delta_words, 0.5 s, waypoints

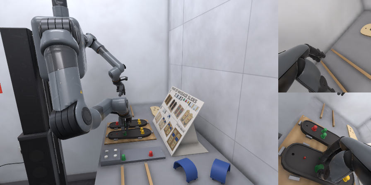R -101 424 842, 0 100 1, 14 -1 99, 20, tips 17 29 124, 25 65 125, 6 65 125, -13 40 66. L -154 307 1221, 0 100 0, -13 0 -99, 96, tips 17 12 122, 29 -106 124, 6 -107 125, -13 -40 67. Base. Camera 479, -1 23 97, 100 3 0

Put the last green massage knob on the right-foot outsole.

R right 6 up 27 near 92 tipaway 0 close 1t500500500i500500500m500500500r500500500 L right 0t500500500i500500500m500500500r500500500 B500500500
